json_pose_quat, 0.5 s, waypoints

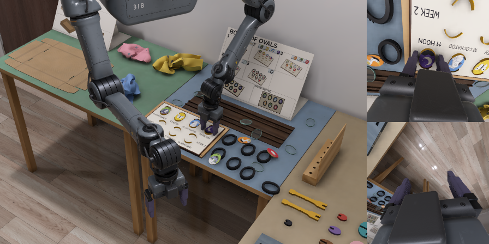R 536 -183 247, 0 0 -100, 0 -100 0, 94. L 47 222 24, -2 0 -100, -87 -49 2, 49. Base. Camera 1437 -554 1361, -70 33 -63, 43 90 0
{"right": {"position": [0.536, -0.183, 0.247], "rotation": [0.000, 1.000, 0.000, 0.000], "gripper": 0.094}, "left": {"position": [0.047, 0.222, 0.024], "rotation": [0.005, 0.863, -0.506, -0.006], "gripper": 0.049}, "base": [0.000, 0.000, 0.000]}

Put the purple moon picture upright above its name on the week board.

{"right": {"position": [0.537, -0.183, 0.247]}, "left": {"position": [0.057, 0.218, 0.048], "rotation": [0.002, 0.861, -0.509, -0.016]}}
